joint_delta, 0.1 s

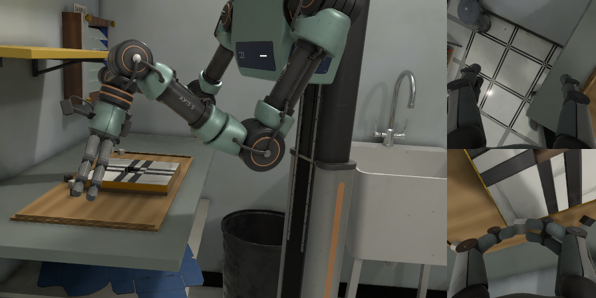R joints 7 33 100 34 -104 -44, 446 -403 86, 1 -1 -100, 65 76 0, 14, tips 0 -17 130, 12 14 131, -12 14 131. L joints 16 -7 110 -17 -104 83, 546 243 175, 36 16 -92, 3 -99 -16, 126, tips 0 75 145, 12 -74 147, -12 -74 147. Torso joints 797. Base. Camera 562 973 410, -35 -91 -22, -94 34 6

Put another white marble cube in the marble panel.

R472433573442452435486t500507497i500496498m500494497 L500500501500500500500 B500500500
